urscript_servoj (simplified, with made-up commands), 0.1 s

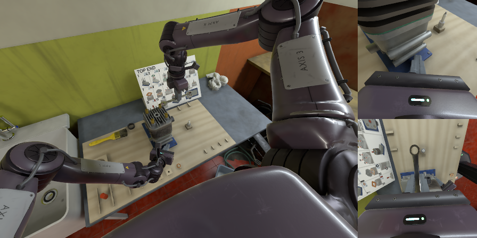R joints 119 34 -132 84 -69 25 -134, 555 -265 1045, 0 -4 -100, -100 1 0, 13. L joints 75 -2 -145 87 21 -47 -72, 447 -139 818, 63 -56 -53, -66 -75 1, 0. Torso joints 796. Base. Head -28 52. Camera 117 -36 1500, 54 -29 -79, -47 -88 0
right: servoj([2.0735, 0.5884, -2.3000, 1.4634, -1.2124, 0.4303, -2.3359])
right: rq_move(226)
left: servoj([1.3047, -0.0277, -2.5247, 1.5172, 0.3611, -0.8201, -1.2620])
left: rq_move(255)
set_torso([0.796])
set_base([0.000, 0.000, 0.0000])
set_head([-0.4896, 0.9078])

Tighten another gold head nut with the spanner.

right: servoj([2.0687, 0.5742, -2.2989, 1.4471, -1.2119, 0.4386, -2.3453])
right: rq_move(255)
left: servoj([1.2800, -0.0250, -2.5119, 1.4881, 0.2945, -0.7864, -1.2440])
set_torso([0.794])
set_base([0.000, 0.000, -0.0001])
